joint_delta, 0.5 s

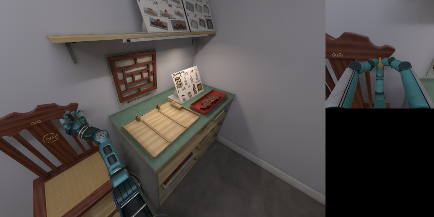R joints -106 46 66 93 -38 35, -207 700 224, -36 93 1, 81 31 -50, 9, tips 0 -11 152, 12 7 152, -11 6 152. Torso joints 497. Base. Head 67 36. Camera 64 80 607, 32 74 -59, 92 -39 0

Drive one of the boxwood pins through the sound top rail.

R499527434558497429491t500513493i479490486m522491486 B500500500 E499500
